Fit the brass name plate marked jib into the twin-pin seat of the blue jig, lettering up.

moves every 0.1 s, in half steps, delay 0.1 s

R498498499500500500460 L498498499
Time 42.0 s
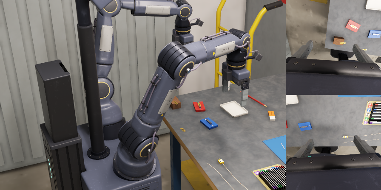C530 R577726632500600500540500408110e520658578 L537729727500600500540500408110e461658713

R490502503500506500460
R479508512500516500460
R456520527500532500460
R434532542500550500460
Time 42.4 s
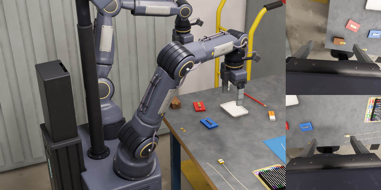C530 R574727634500600500532500405084e519658579 L537729727500600500540500408110e461658713

R417544553500564500460
R412550558500570500460
R410556557500572500474
R415560555500572500500
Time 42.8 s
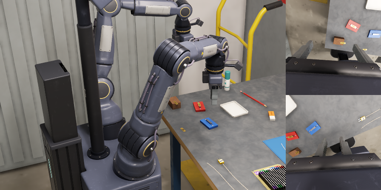C530 R558737645500600499488499401026e517657581 L537729727500600500540500408110e461658713

R417566553502572501500
R423570549502572501500
R426580546500574500500
R435588540500572500500
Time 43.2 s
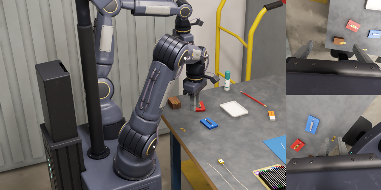C530 R540753657500600499436499423022e516656593 L537729727500600500540500408110e461658713

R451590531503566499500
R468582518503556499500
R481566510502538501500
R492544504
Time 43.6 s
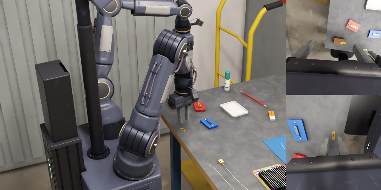C530 R532770662500600500411500454022e517659607 L537729727500600500540500408110e461658713

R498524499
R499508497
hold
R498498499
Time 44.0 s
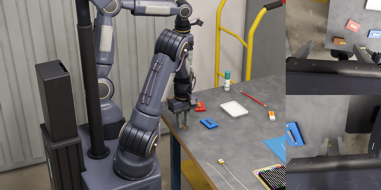C530 R532774662500600500410500455022e518659609 L537729727500600500540500408110e461658713

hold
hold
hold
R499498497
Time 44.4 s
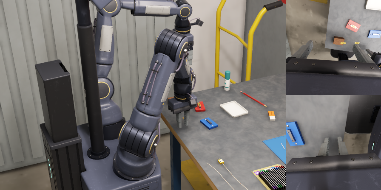C530 R532774662500600500411500455022e518659609 L537729727500600500540500408110e461658713

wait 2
R498498499
R499488508500502500500
R503480522500504500500
R510480550500506500500
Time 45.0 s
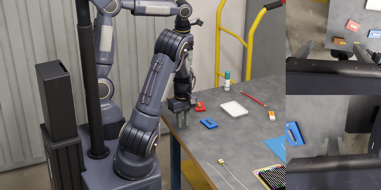C530 R532773663500600500410500456022e517659609 L537729727500600500540500408110e461658713

R514488575500508500500
R513500581500508500500
R511510570501506498500
R507516545501504498500
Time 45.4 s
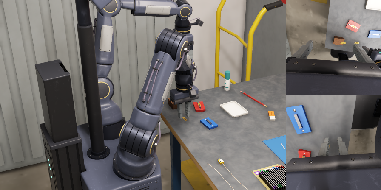C530 R534770676499600500408499460022e518662617 L537729727500600500540500408110e461658713

R503516522
R502510507
hold
hold
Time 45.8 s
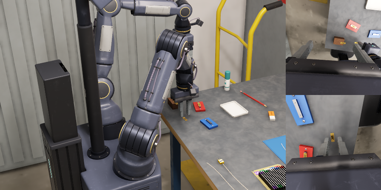C530 R535773683500600500408500462022e519666624 L537729727500600500540500408110e461658713

hold
hold
R498510499
R500520500
R500524500
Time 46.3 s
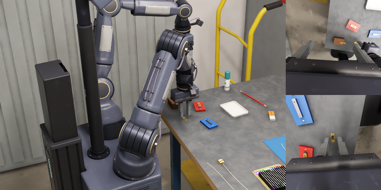C530 R535776683500600500408500462022e519667625 L537729727500600500540500408110e461658713

R501520498
R499514497
R499508497e509506503
R498504499
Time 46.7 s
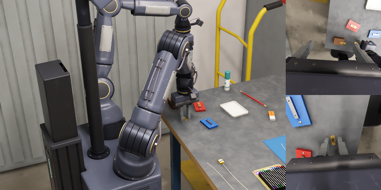C530 R536779683500600500408500462022e520668627 L537729727500600500540500408110e461658713

hold
hold
R498502499500500500478
hold
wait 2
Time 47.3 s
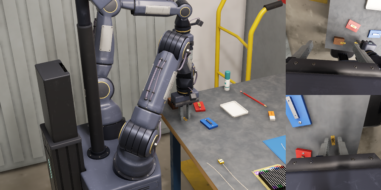C530 R536779683500600500408500462022e521668627 L537729727500600500540500408110e461658713

R501502498
hold
hold
hold
R497502497500492500500
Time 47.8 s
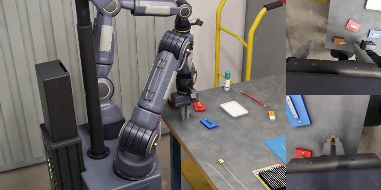C530 R535779683500600500408500462009e521668627 L537729727500600500540500408110e461658713

R493500495500482500500
R486500493500466500500
R480500491500454500500
R476500491500446500500
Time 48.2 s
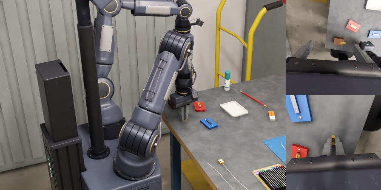C530 R534779683500600500415500447009e521668626 L537729727500600500540500408110e461658713

R476500491500440500500
R474500489499440502500
R474500489499440502500
R476500489500440500500
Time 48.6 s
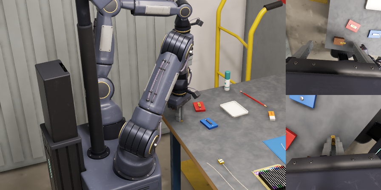C530 R529779681500600500444500417009e523667624 L537729727500600500540500408110e461658713

R476500491500438500500e516504491
R476500491500440500500e518506492
R476500491500440500500
R474500489500442500500
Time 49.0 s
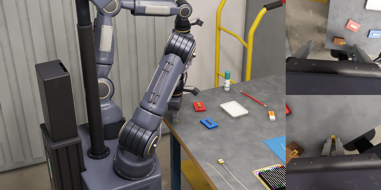C530 R525779680500600500485500401009e526668621 L537729727500600500540500408110e461658713

R476500489500442500500
R480500491500448500500
R483500494500458500500
R485500495500474500500
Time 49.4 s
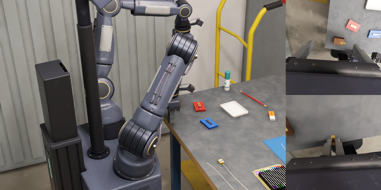C530 R520779678500600500524500403009e528668620 L537729727500600500540500408110e461658713

R489500494
R493500495499498502500
hold
R498500499500500500500
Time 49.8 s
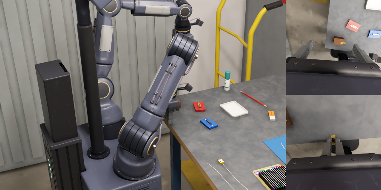C530 R519779677500600500532500405009e528668620 L537729727500600500540500408110e461658713

hold
R499500497500500500510
R499500497500500500507
hold
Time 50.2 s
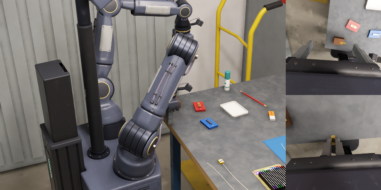C530 R519779678500600500532500405009e528668620 L537729727500600500540500408110e461658713

hold
R498500499
R491498497
R481496493
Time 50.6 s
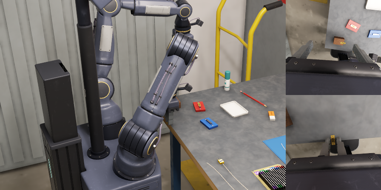C530 R518779677500600500532500405016e528668620 L537729727500600500540500408110e461658713

R479496493
R484500492
R491504495
R497506497
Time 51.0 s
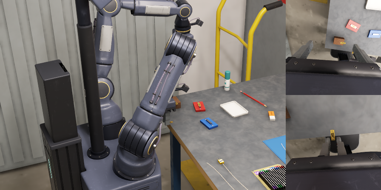C530 R515779676500600500532500405016e526667620 L537729727500600500540500408110e461658713

hold
hold
hold
R500500500500500500483
hold
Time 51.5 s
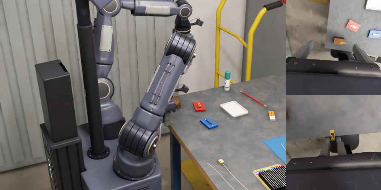C530 R515780676500600500532500405016e526667620 L537729727500600500540500408110e461658713

R499500497
hold
hold
hold
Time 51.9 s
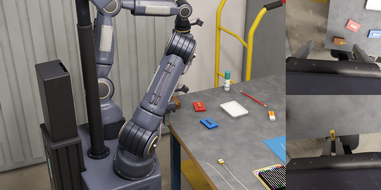C530 R515780676500600500532500405009e526668620 L537729727500600500540500408110e461658713

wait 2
R503486499500504500500
R509474499500510500500
R527462497502530501500
R544462495500550500500
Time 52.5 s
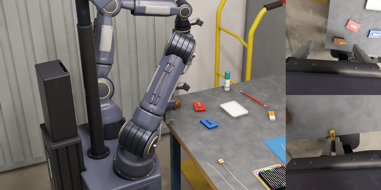C530 R517775676500600500523500403009e526666617 L537729727500600500540500408110e461658713

R559466496500564500500e503492473
R565474496500568500500
R572482494500568500500
R574486495501568498500
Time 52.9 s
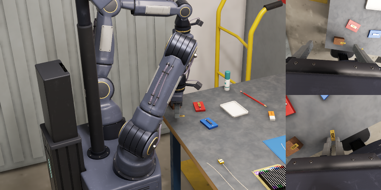C530 R529770675499600500482500402009e526665613 L537729727500600500540500408110e461658713

R574492495501570498500
R572496496501568498500
R574502495500568500500
R572506494500568500500
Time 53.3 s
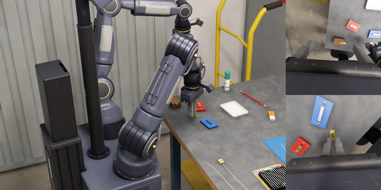C530 R544769675500600500437500422009e527665612 L537729727500600500540500408110e461658713

R563512495500560500500
R550516497501550498500
R530518498501530498500
R516514497501514498500
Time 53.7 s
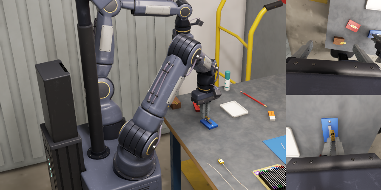C530 R557772674500600500411500455009e529668616 L537729727500600500540500408110e461658713

R507508498500506500500
hold
hold
hold
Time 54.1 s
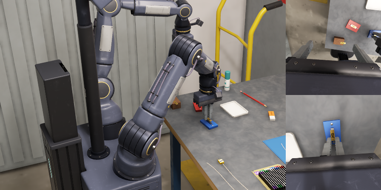C530 R558773674500600500410500457009e530668617 L537729727500600500540500408110e461658713

R498502499
R497504501
R498506499e508506501
hold
R501502498
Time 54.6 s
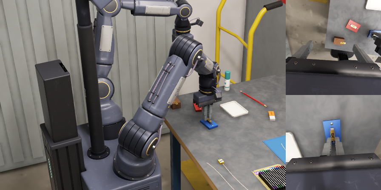C530 R558774674500600500410500457009e531669617 L537729727500600500540500408110e461658713

hold
hold
R498500499
hold
R497500497
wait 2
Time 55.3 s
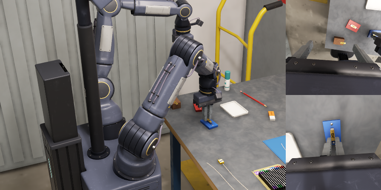C530 R558775674500600500410500457009e531669617 L537729727500600500540500408110e461658713

hold
R499502497
R499504497
R499504497
hold
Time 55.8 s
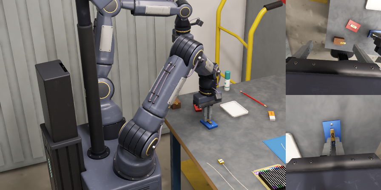C530 R558775674500600500410500457009e531669617 L537729727500600500540500408110e461658713

hold
R498500499500500500512
hold
hold
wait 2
